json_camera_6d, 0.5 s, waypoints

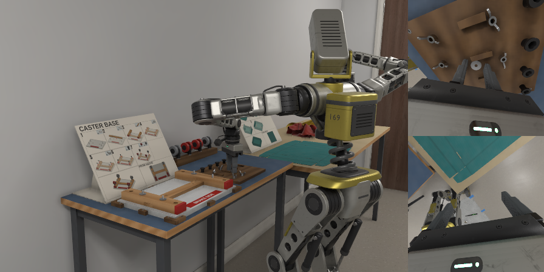R 693 -196 1975, 0 98 19, 84 -10 53, 110. L 123 147 1751, 0 98 20, -43 -18 88, 36. Base. Camera 506, 0 -98 -19
{"right": {"position": [0.693, -0.196, 1.975], "rotation": [-0.544, -0.165, 0.823, 0.839, -0.102, 0.534], "gripper": 0.110}, "left": {"position": [0.123, 0.147, 1.751], "rotation": [-0.903, 0.082, -0.423, -0.431, -0.178, 0.885], "gripper": 0.036}, "base": [0.000, 0.000, 0.000]}

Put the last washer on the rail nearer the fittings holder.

{"right": {"position": [0.692, -0.196, 1.975], "rotation": [-0.544, -0.165, 0.823, 0.839, -0.102, 0.534], "gripper": 0.110}, "left": {"position": [0.123, 0.149, 1.751], "rotation": [-0.903, 0.083, -0.422, -0.431, -0.178, 0.885], "gripper": 0.000}, "base": [0.000, 0.000, 0.000]}
